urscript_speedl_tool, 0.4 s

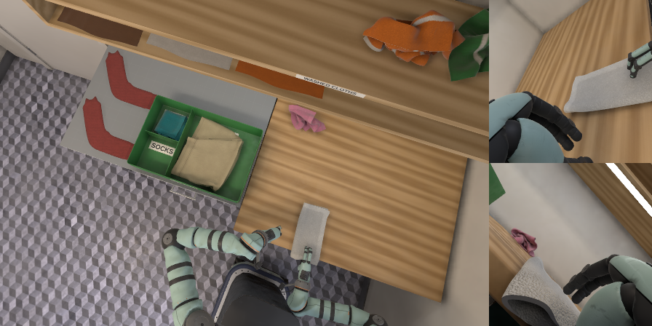R 261 1288 -130, 21 70 69, 21 -72 66, 46, tips 13 10 105, 18 69 106, 3 68 105. L 104 1150 -44, 0 100 0, -90 0 -44, 18, tips 13 -24 104, 17 -55 105, 3 -55 105. Base. Camera 2073, 0 98 21, 100 0 0

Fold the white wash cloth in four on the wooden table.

speedl(in_tool([0.000, 0.003, -0.005, 0.00, 0.00, 0.00]), a=5) # right
rq_move(109) # right
set_thumb([0.000, -0.001, -0.003]) # right
set_index([0.000, 0.000, 0.000]) # right
set_middle([0.000, 0.000, 0.000]) # right
speedl(in_tool([0.000, 0.000, 0.000, 0.00, 0.00, 0.00]), a=5) # left
rq_move(198) # left
set_thumb([0.000, 0.000, 0.000]) # left
set_index([0.000, 0.000, 0.000]) # left
set_middle([0.000, 0.000, 0.000]) # left
set_base([0.000, 0.000, 0.000])
